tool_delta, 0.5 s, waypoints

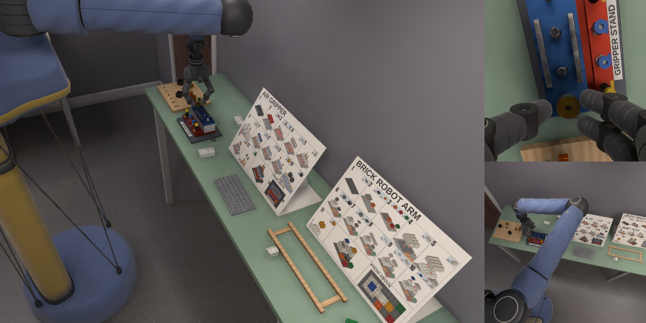R -167 895 1471, 0 100 0, -97 0 -23, 27, tips 0 -25 177, 15 24 178, -15 24 178. Base. Camera 1004, 2 65 76, 100 -4 0

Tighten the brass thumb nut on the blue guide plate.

R497502500500500389501t500500500i500500500m500501500 B500500500
